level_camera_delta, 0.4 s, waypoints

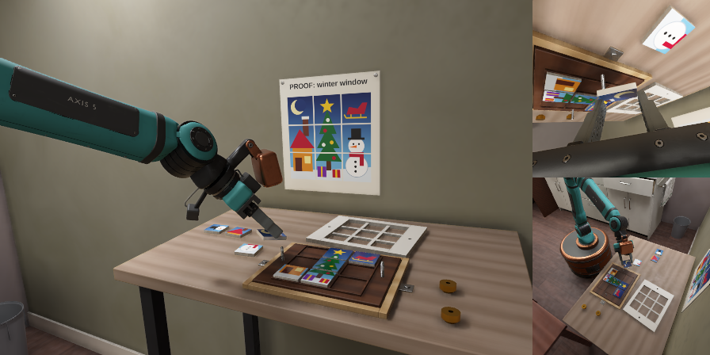R -6 248 724, 63 75 19, -29 0 96, 47. Camera 326, -1 20 98, 100 6 0

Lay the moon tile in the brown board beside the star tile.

R547500503500554491494
